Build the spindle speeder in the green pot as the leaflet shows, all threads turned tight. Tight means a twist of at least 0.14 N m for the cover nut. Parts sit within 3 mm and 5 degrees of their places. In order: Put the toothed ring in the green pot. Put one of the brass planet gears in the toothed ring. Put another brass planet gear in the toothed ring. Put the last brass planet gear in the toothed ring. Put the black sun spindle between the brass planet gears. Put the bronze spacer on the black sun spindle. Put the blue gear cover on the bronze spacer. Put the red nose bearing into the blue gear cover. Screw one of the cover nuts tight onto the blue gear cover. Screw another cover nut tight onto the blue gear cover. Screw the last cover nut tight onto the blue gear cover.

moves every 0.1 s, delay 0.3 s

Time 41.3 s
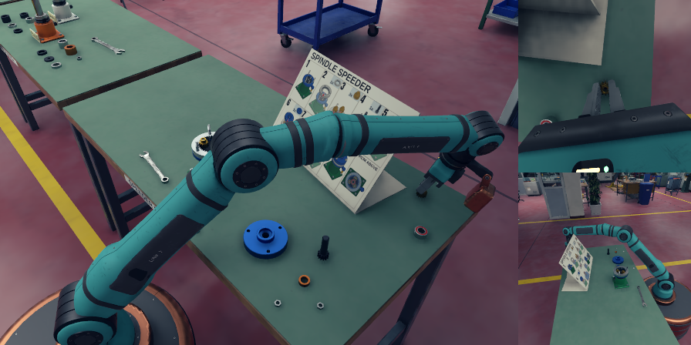C542 R613692447475595521563500578015

R497443499500499500500
R495430497500498500500
R493423493500497500500
R489420488500497500500
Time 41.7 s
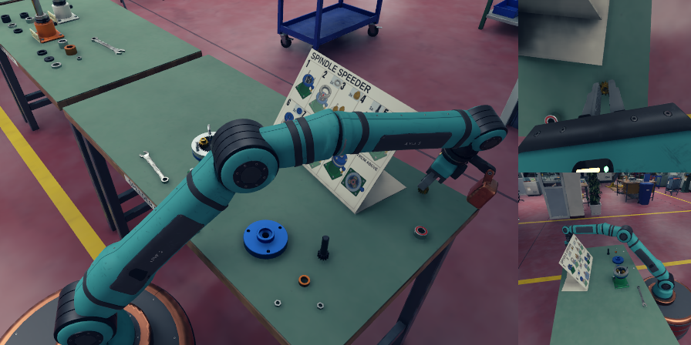C542 R613681447475595520562500578015

R483423482500497500500
R473434471500497500500
R461449462500496500500
R446467461500496501500
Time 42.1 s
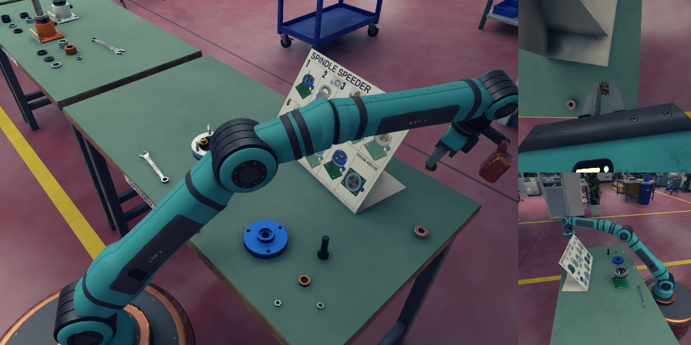C542 R611660444474595519560500580015

R433481467500496500500
R424492482500496500500
R419497494499495500500
R418499504499495500500
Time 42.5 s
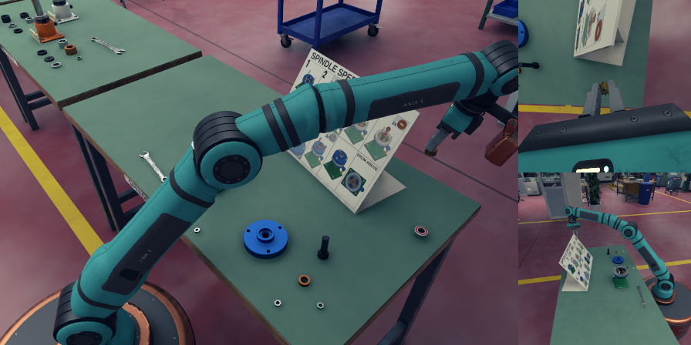C542 R595644431473594519557500582015

R418500511499495500500
R419500516500496500500
R419500519500496500500
R420500521500496500500
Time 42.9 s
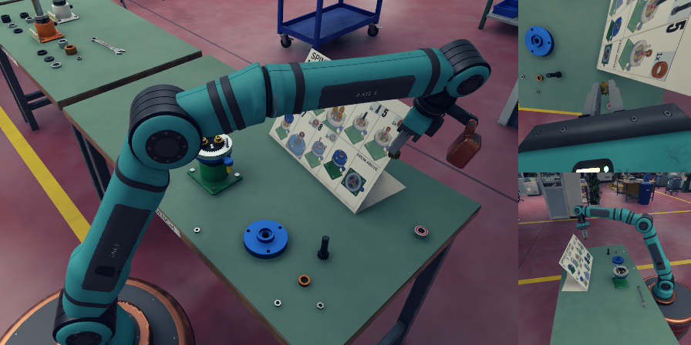C542 R573643431472595517553500585015

R420500522500495500500
R420500522500495500500
R420501522500496500500
R420500523500496500500
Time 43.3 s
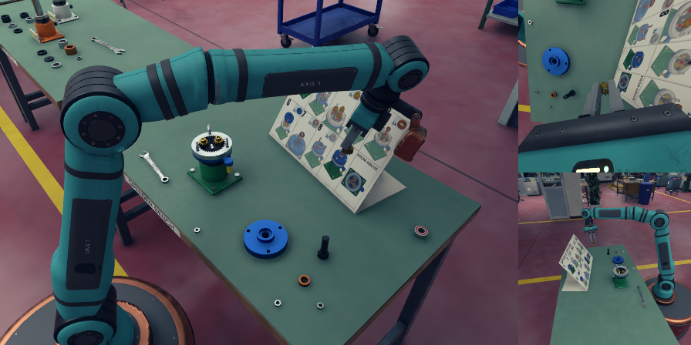C542 R543644437471595515548500588015

R420500523500496500500
R421500524500496500500
R421500524
R421500525501497501500
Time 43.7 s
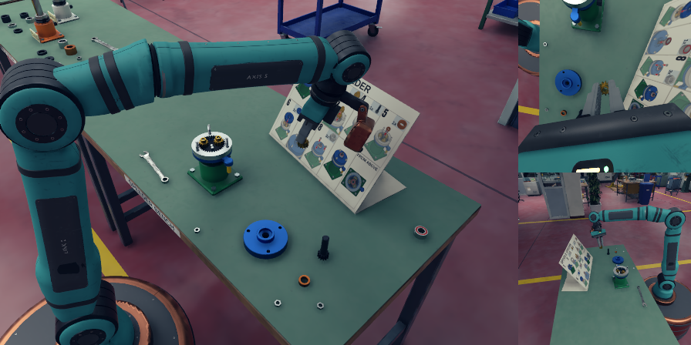C542 R518645445471595514544500590015

R422500525501497501500
R423503525
R427508523
R441518518500499500500
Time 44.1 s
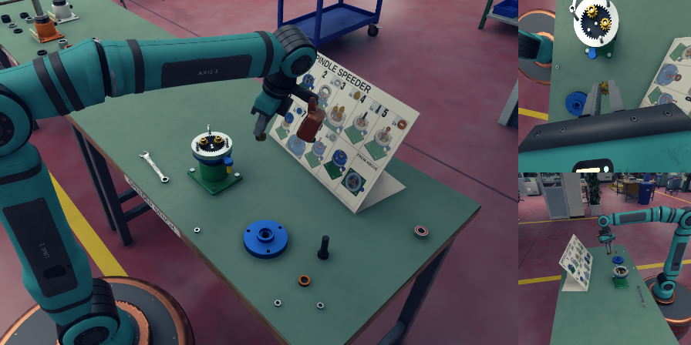C542 R492645453470595513540500592015

R458527513
R476529508
R489525504
R496515501
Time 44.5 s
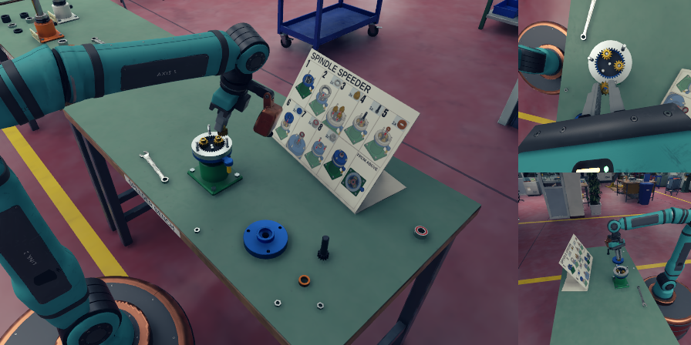C542 R473649459470595512539500592015

hold
hold
hold
hold
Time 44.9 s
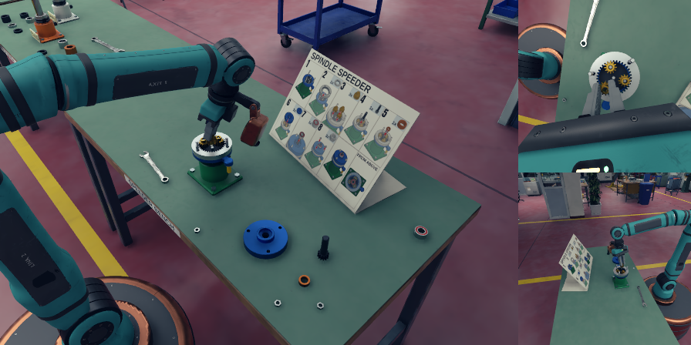C542 R469657460470595512539500592015

hold
hold
R500500499
hold
hold
R500499499
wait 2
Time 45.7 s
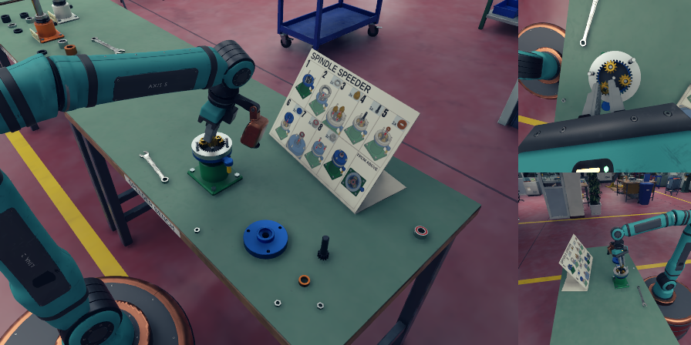C542 R469657460470595512539500592015

R499500499
R499502499500498500500
R499505499
R499506499
R499507499
R499506499
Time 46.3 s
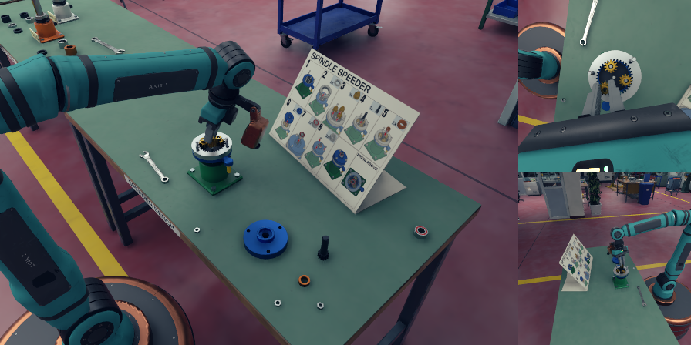C542 R469659460470595512537500593015

R499507499
R499506499
R499507499
R499506500
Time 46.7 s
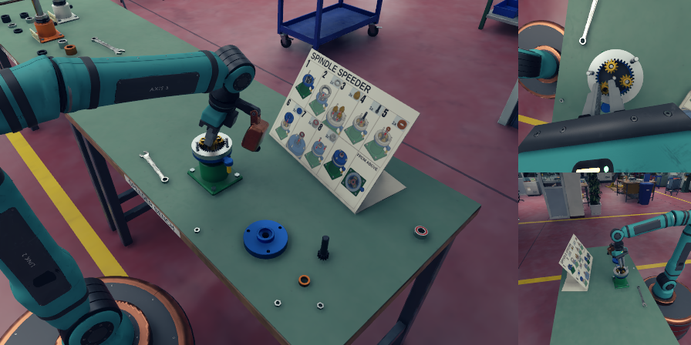C542 R469661460470595512537500593015

R500506500
R500506500
R500505499
R499502499
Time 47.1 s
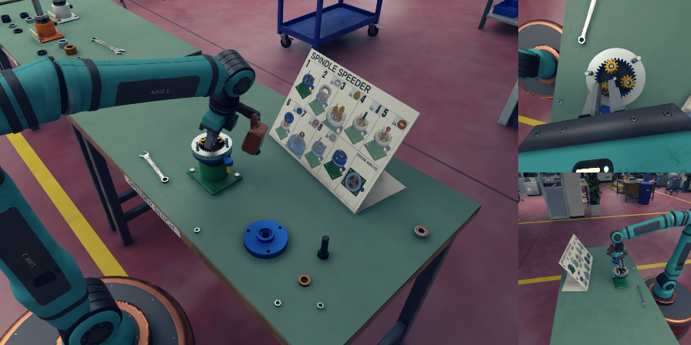C542 R469663460470595512537500593015

hold
hold
hold
R499500499500500500515
hold
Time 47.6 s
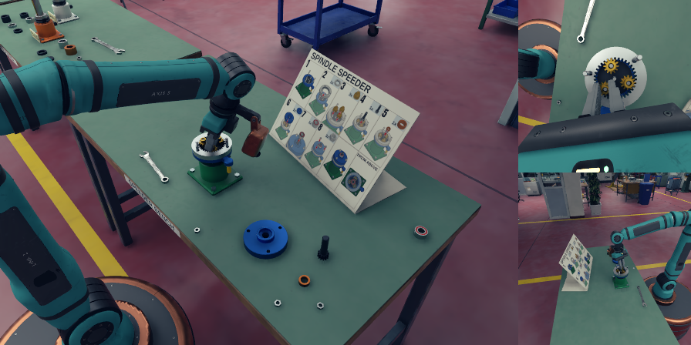C542 R469664460470595512537500593015

hold
hold
R499498500
R499490500
R501479499
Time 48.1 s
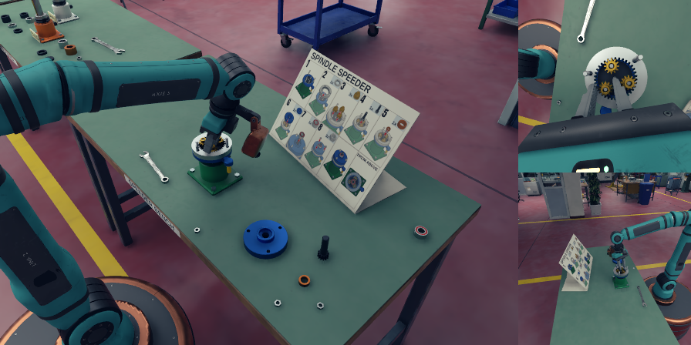C542 R469665460470595512537500593030

R509469490500497499500
R520465480500495498500
R534475465499490496500
R547488454498487494500
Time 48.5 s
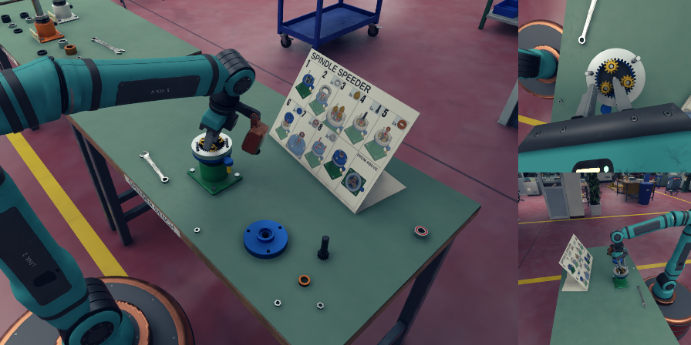C542 R470658458470595511536500593030

R556502446498484493500
R560509442498482492500
R561512440498480491500
R561513440498479490500
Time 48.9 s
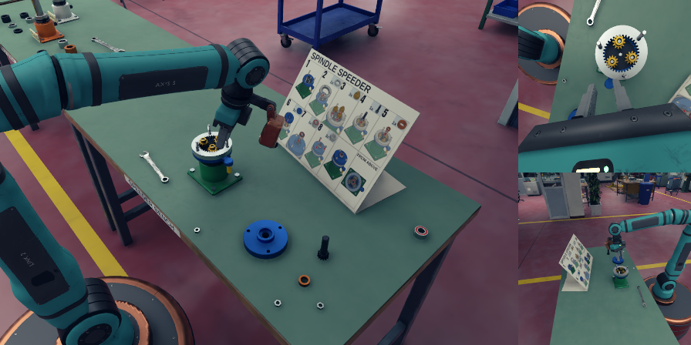C542 R483654447474596507525500597030

R561513441499478489500
R561514441499478489500
R561513442500478489500
R561514442500479490500
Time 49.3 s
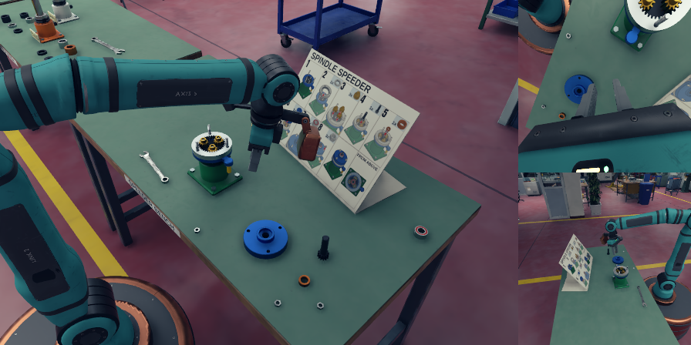C542 R503658428482598501502499600030

R560515443501481491500
R559516445501483492500
R552520451501486493500
R542523459501489495500
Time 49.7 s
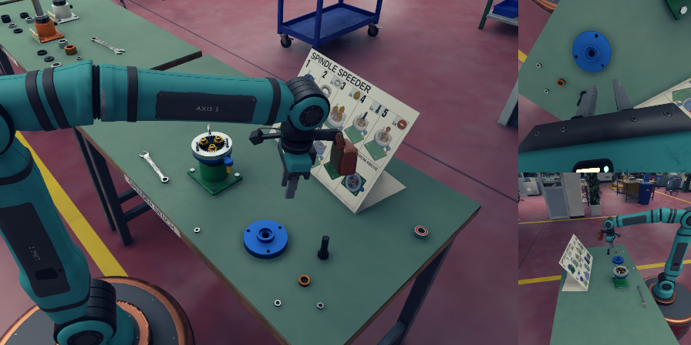C542 R523663410493600499479499598030

R528524472
R516522484500497498500
R506515494
R501508498
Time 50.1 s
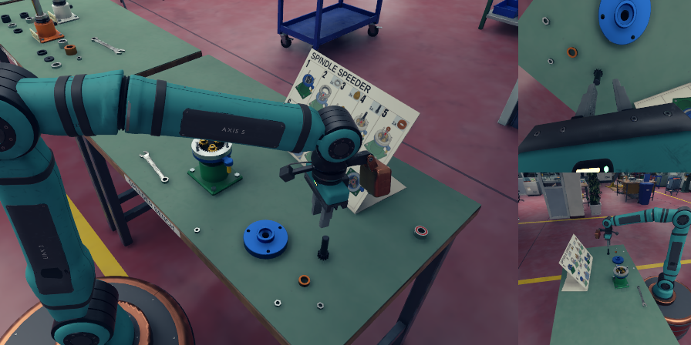C542 R538670395498600501466499594030

hold
hold
hold
hold
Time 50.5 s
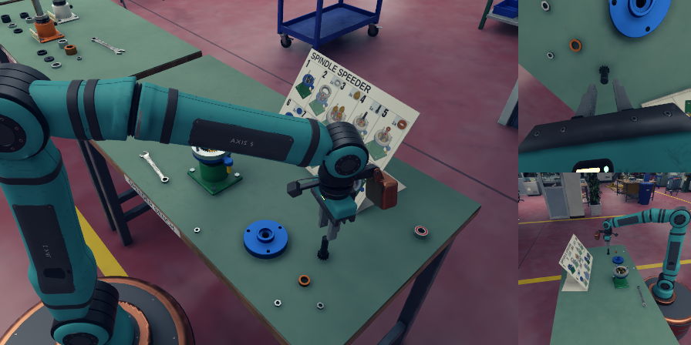C542 R540674394500600500465500594030

hold
hold
R498498501
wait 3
R499505500
R498512500
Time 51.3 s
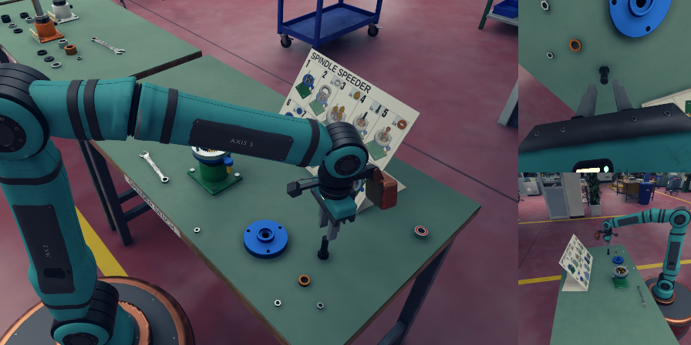C542 R540674394500600500465500594030

R498520500
R498524500
R499522500
R499517500
R499509500500500499500
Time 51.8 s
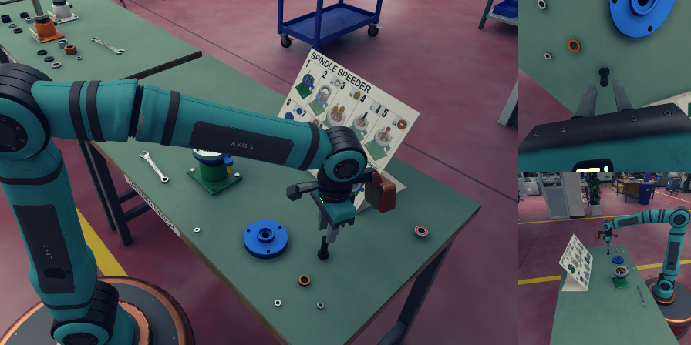C542 R540680394500600500465500594030

hold
hold
R499499500
hold
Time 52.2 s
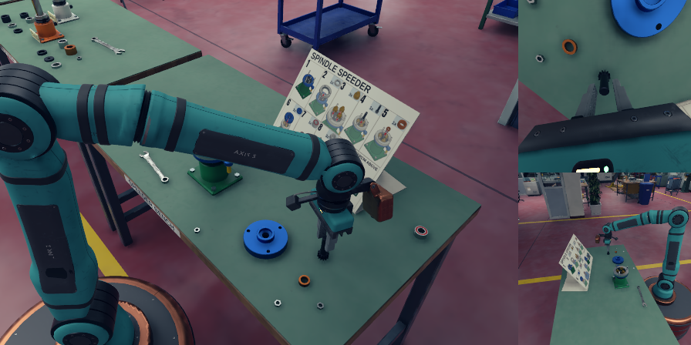C542 R540684394500600500465500594030

hold
R499499500500500500480
hold
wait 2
R498493501
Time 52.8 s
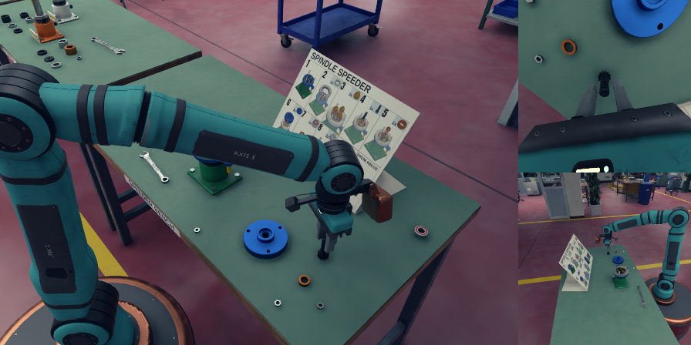C542 R540685394500600500465500594015

R498483502500499500495
R491471508500499500504
R480462519500498500500
R467457532500498500500
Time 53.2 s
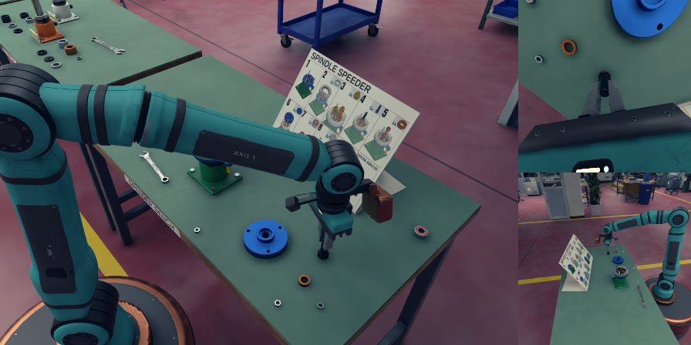C542 R540683394500600500465500594015

R456457543500497500500
R450460550500496500500
R447463553500495500500
R445465555500494500500
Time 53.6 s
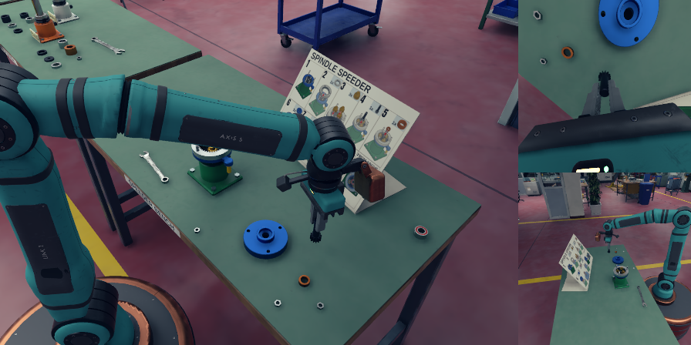C542 R530669404500600500462500593015

R444465555500494500500
R444465555501494500500
R445465555501494501500
R445466554501494501500
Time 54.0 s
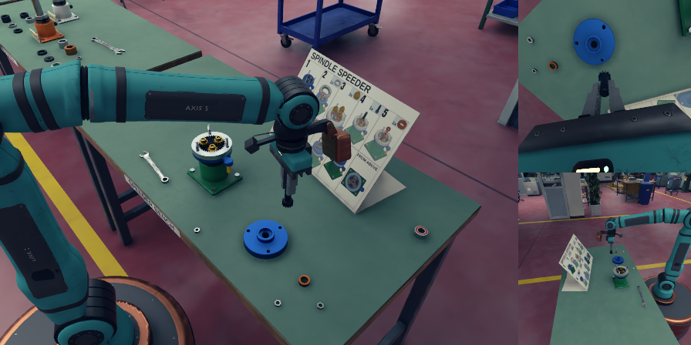C542 R514659420501600499457501590015

R445466555501494501500
R445466555501495500500
R444466555501495500500
R444472555500495501500
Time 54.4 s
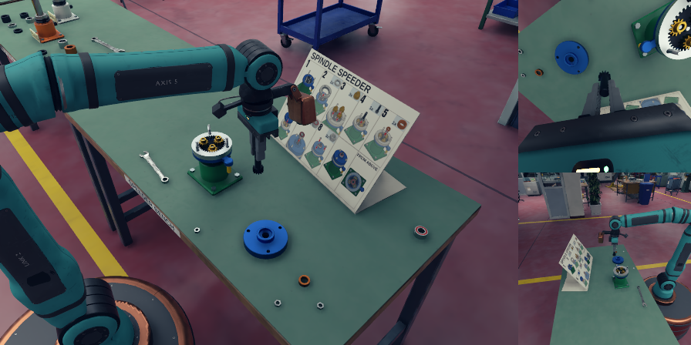C542 R497648437501600500451501587015

R443481556500496501500
R450498549500497501500
R463518537501498501500
R477529522
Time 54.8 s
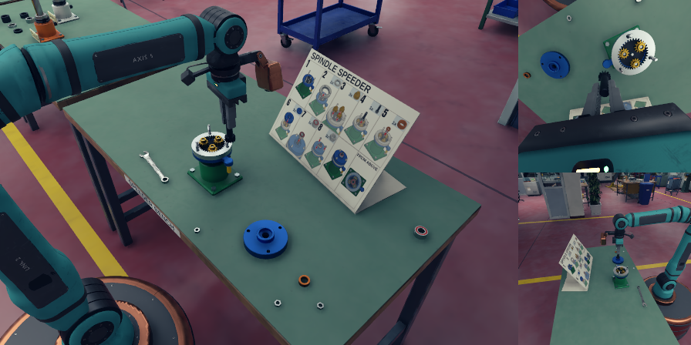C542 R479639455501600499446501584015

R489531510
R495523504
R498513500
hold
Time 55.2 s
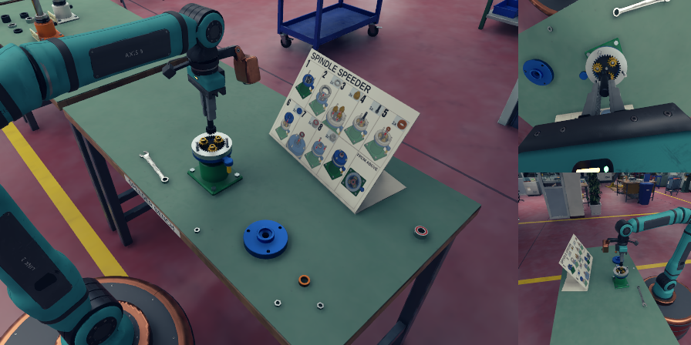C542 R469646465500600500445500583015

hold
hold
hold
hold
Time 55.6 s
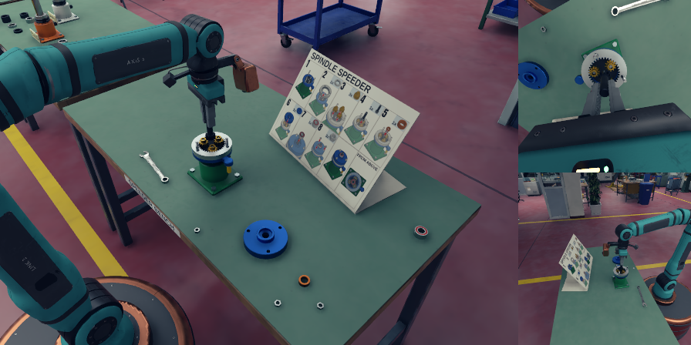C542 R469650465500600500445500583015

hold
R500499499
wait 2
R499500498
R499501498500499499500
R499503499
R499505499
R499506499
R500506499
